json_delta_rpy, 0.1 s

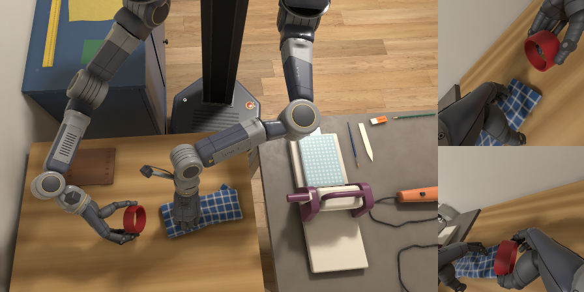R 640 -205 84, -28 81 -52, 95 14 -29, 69, tips 15 5 124, 21 89 126, 4 88 125, -13 83 122, -28 85 109. L 585 -70 45, -20 0 -98, -98 0 20, 85, tips 15 3 124, 21 -97 125, 4 -97 125, -13 -97 122, -28 -97 106. Base. Camera 714 11 939, -35 1 -94, -8 100 4

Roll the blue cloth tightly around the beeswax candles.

{"right": {"grip": 0.56}, "left": {"position": {"x": -3.6, "y": -1.5, "z": 0.2}, "grip": 0.89}}
